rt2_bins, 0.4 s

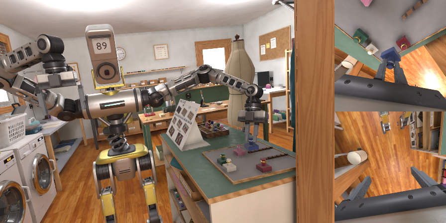R 378 -141 385, 0 0 -100, 0 100 0, 110. L 388 560 142, 21 -28 -94, 81 59 0, 21. Base. Camera 1098 59 447, -96 20 -17, 23 97 -12

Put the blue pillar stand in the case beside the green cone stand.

0 128 128 128 128 128 128 0 58 140 128 128 128 88 255 128 128 128
